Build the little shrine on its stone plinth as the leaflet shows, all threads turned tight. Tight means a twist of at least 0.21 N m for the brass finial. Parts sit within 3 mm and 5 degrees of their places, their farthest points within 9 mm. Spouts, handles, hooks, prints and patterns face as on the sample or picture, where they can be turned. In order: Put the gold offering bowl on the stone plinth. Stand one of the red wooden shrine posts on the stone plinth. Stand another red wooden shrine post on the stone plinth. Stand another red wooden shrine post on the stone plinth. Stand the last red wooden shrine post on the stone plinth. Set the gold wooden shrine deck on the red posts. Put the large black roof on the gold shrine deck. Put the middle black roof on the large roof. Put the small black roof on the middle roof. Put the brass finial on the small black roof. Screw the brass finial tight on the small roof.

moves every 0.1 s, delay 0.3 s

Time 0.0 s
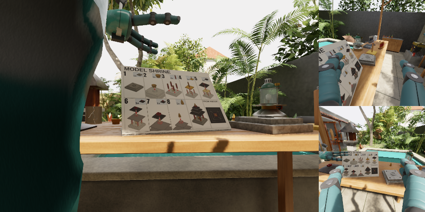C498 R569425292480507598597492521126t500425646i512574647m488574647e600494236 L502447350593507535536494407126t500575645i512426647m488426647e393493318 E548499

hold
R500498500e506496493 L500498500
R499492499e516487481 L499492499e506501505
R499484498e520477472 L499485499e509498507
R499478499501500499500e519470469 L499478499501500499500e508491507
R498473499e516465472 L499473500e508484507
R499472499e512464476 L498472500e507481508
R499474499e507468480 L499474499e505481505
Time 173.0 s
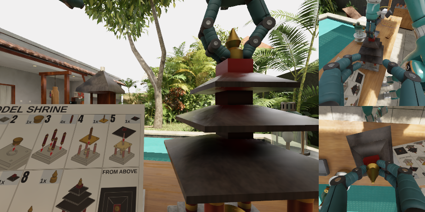C500 R531475310499600500401499510022t500480645i512519646m488518646e598421276 L472456296583553518522500402050t500534645i512467647m488467647e388476243 E482500

Rt500498500i500501500m500501500
Rt500497500i500503500m500503500
Rt500497500i500504500m500504500
Rt500497500i500504500m500504500
Ri500503500
Rt500498500i500502500m500503500
hold
Rt500498500i500501500
R500500501500494500500
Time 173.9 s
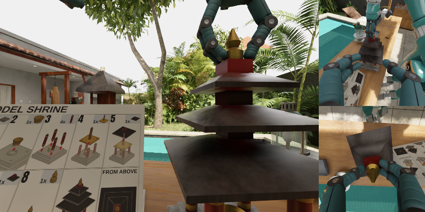C500 R531475309500600500400500510032t500475645i512525647m488524646e598421276 L472456296583553518522500402050t500534645i512467647m488467647e388476243 E482500

R500500501500482500500e498500501
R500500501500466500500
R500500501500452500500
R500499501500444500500
R500500501499440500500e501508507
R499500501499440501500
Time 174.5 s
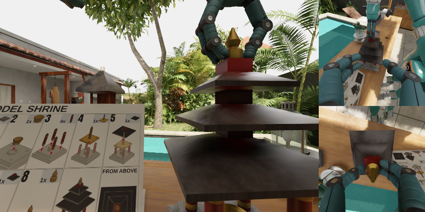C500 R531475310500600500406500465035t500473645i512525647m488525646e598422278 L472456296583553518522500402050t500534645i512467647m488467647e388475243 E482500

R499500501500439501500
R499500500500440500500e501507506
R499500500500440500500
R499500500500440500500
R499501500499440501500e501507505
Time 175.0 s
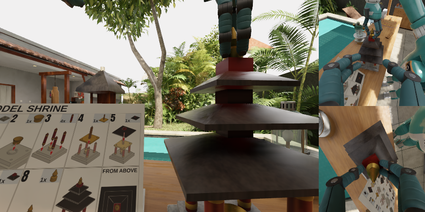C500 R531475310500600500490500400035t500473645i512525647m488525646e599427281 L472456296583553518522500402050t500534645i512467647m488467647e388475243 E482500

R499500499499439501500
R500500499500440500500
R500500499500441500500
R500500499500440500500e499505504
R500500499499439501500
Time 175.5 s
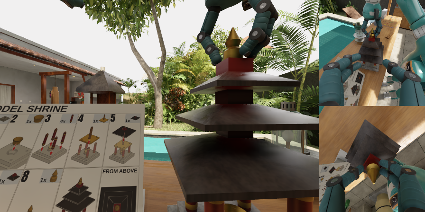C500 R530475310500600500579500438035t500473645i512525647m488525646e599431285 L472456296583553518522500402050t500534645i512467647m488467647e388475243 E482500

R500500499499440501500
R500501500500441500500
R500500500500440500500e500506504
R500500499499439500500
R501500499499440501500
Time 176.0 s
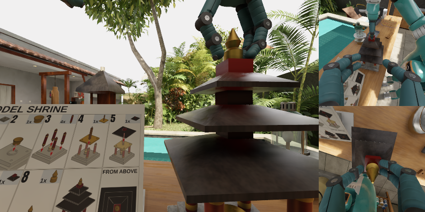C500 R531475310500600500585500552035t500473645i512525647m488525646e599436287 L472456296583553518522500402050t500534645i512467647m488467647e388476243 E482500

R501500500500440501500e501508504
R502500500500440500500
R501500500500446500500
R500501500499459500500e500505503
R500500500500474500500t500507500i500491500m500492500
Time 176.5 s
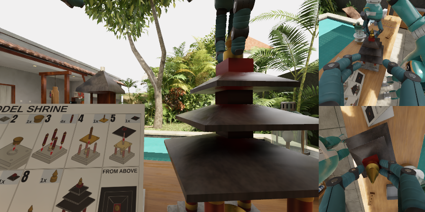C500 R531475309500600500490500600035t500473645i512525647m488525646e599440290 L472456296583553518522500402050t500534645i512467647m488467647e388475243 E482500

R500500500500488500500t500511500i500489500m500489500
Rt500503500i500499500m500499500
Rt500505498i500496498m500496498
Rt500513495i500490496m500490496
Rt500520491i500483494m500484494
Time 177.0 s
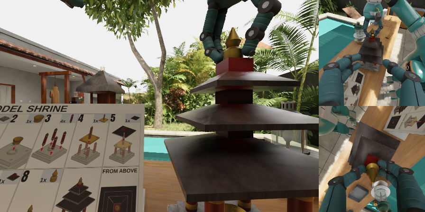C500 R531475309500600500450500587023t500479646i512519647m488519647e599441291 L472456296583553518522500402050t500534645i512467647m488467647e388475243 E482500

R500499500500507500500
R500499500500518500500t500520491i500484494m500484494
R500499500500533500500
R499499500500548500500e501492495
R499499500500557500500
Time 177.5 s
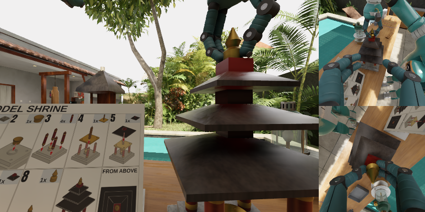C500 R531475309500600500461500592020t500481644i512518646m488518646e599441291 L472456296583553518522500402050t500534645i512467647m488467647e388475243 E482500

R499499500501560500500
R499499501501561499500e500490494
R499499501500560499500
R499499501500560500500
R500499501500560500500
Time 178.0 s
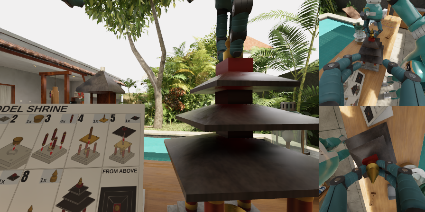C500 R531475309500600500548500588020t500481644i512518646m488518646e599437288 L472456296583553518522500402050t500534645i512467647m488467647e388475243 E482500

R500500501500560500500e500491494
R500500501501560499500
R500501500501560499500
R500501500500560499500
R501502501500560500500e500493495
